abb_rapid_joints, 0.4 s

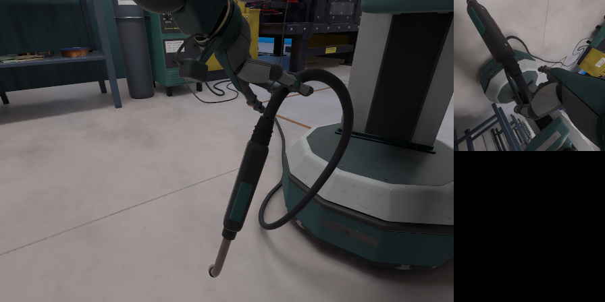R joints 18 74 59 102 74, 488 -98 517, -53 78 -33, -57 -62 -53, 57, tips 23 23 125, 27 144 97, 5 46 114. Torso joints 329. Base. Camera 862 46 610, -72 -53 -45, -59 81 -2
MoveAbsJ [17.7,73.7,58.7,101.7,73.9], vmax, fine, tool0;
g_MoveTo 56.5;
Set_thumb [22.8,23.2,125.1];
Set_index [26.9,143.5,96.6];
Set_middle [5.1,46.0,113.6];
Set_torso [328.8];
Set_base [0.0,0.0,0.0];

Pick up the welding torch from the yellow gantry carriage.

MoveAbsJ [14.3,75.9,56.9,101.5,74.0], vmax, fine, tool0;
g_MoveTo 41.5;
Set_thumb [20.0,25.6,124.8];
Set_middle [4.9,40.0,109.5];
